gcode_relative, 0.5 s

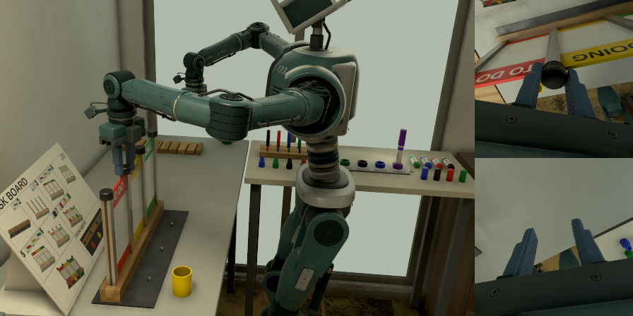R 427 -284 220, 0 0 -100, -34 -94 0, 44. L 493 344 281, 0 0 -100, -44 -90 0, 29. Base. Camera 136 1433 763, 7 -93 -37, -100 -9 3

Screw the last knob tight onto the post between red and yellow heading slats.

T2 G91 G1 X0.3 Y0.3 Z-0.3 A0.0 B0.0 C-63.2 S25.2
